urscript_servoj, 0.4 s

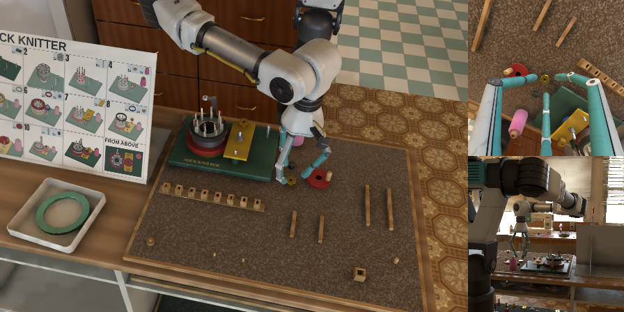R joints 75 22 -83 86 -105 90 -32, 517 12 857, -1 0 -100, 8 -100 0, 45, tips 0 -29 200, 25 14 199, -25 15 199. Torso joints 372. Base. Camera 1184 8 1583, -68 -13 -72, -23 97 4
servoj([1.3163, 0.3857, -1.4531, 1.4943, -1.8326, 1.5661, -0.5607])
rq_move(190)
set_thumb([0.000, -0.029, 0.200])
set_index([0.025, 0.014, 0.199])
set_middle([-0.025, 0.015, 0.199])
set_torso([0.372])
set_base([0.000, 0.000, 0.0000])

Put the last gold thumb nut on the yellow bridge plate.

servoj([1.3072, 0.3870, -1.4576, 1.4901, -1.8401, 1.5505, -0.5887])
set_thumb([0.000, -0.028, 0.200])
set_base([0.000, 0.000, 0.0001])
